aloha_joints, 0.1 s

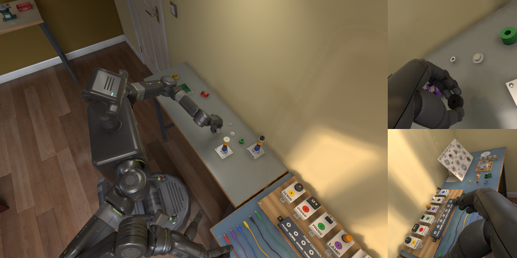R joints 90 143 -42 137 102 -63 98, 206 -463 1320, 79 29 -54, 32 -95 -4, 96, tips 15 -12 123, 21 106 124, 4 106 125, -13 107 122, -28 104 102. L joints 62 26 -80 103 28 -96 94, 483 86 909, 0 0 -100, -92 -38 0, 17, tips 15 -30 124, 24 -61 125, 6 -63 125, -9 -41 57, -21 -41 52. Torso joints 357. Base. Camera 126 -534 1962, 19 53 -83, 94 -34 -1
[1.088, 0.451, -1.399, 1.793, 0.488, -1.672, 1.642, 0.18, 0.015, -0.030, 0.124, 0.024, -0.061, 0.125, 0.006, -0.063, 0.125, -0.009, -0.041, 0.057, -0.021, -0.041, 0.052, 1.578, 2.501, -0.727, 2.400, 1.778, -1.102, 1.705, 1.00, 0.015, -0.012, 0.123, 0.021, 0.106, 0.124, 0.004, 0.106, 0.125, -0.013, 0.107, 0.122, -0.028, 0.104, 0.102, 0.357, 0.000, 0.000, 0.000]

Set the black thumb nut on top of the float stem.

[1.172, 0.399, -1.351, 1.819, 0.569, -1.745, 1.573, 0.03, 0.016, -0.042, 0.121, 0.023, -0.055, 0.124, 0.006, -0.058, 0.123, -0.010, -0.041, 0.057, -0.021, -0.041, 0.051, 1.578, 2.501, -0.728, 2.399, 1.778, -1.102, 1.705, 1.00, 0.015, -0.012, 0.123, 0.021, 0.106, 0.124, 0.004, 0.106, 0.125, -0.013, 0.107, 0.122, -0.028, 0.104, 0.102, 0.358, 0.000, 0.000, 0.000]
